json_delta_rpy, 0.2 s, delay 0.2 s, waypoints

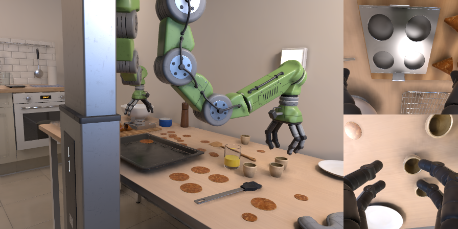R 472 -299 121, 0 1 -100, 0 100 1, 53, tips 18 -34 146, 18 34 147, -18 34 147, -18 -34 147. L 391 657 98, 0 0 -100, -99 -17 0, 126, tips 18 89 136, 18 -90 136, -18 -90 136, -18 90 136. Base. Camera -341 -807 372, 55 82 -17, 83 -55 3

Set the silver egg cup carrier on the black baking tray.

{"right": {"position": {"x": -0.9, "y": -1.2, "z": 0.6}, "rotation": {"roll": -0.4, "pitch": 0.2, "yaw": 0.0}, "thumb": {"thumb_x": 0.0, "thumb_y": -0.7, "thumb_z": 0.8}, "index": {"index_x": 0.0, "index_y": 1.2, "index_z": 0.0}, "middle": {"middle_x": 0.0, "middle_y": 1.2, "middle_z": 0.0}, "ring": {"ring_x": 0.0, "ring_y": -1.1, "ring_z": 0.0}}, "left": {"position": {"x": 0.0, "y": -0.3, "z": -6.0}, "rotation": {"roll": -0.2, "pitch": -0.3, "yaw": 0.5}, "thumb": {"thumb_x": 0.0, "thumb_y": 0.1, "thumb_z": -0.1}, "index": {"index_x": 0.0, "index_y": 0.3, "index_z": -0.6}, "middle": {"middle_x": 0.0, "middle_y": 0.3, "middle_z": -0.6}, "ring": {"ring_x": 0.0, "ring_y": -0.2, "ring_z": -0.7}}}
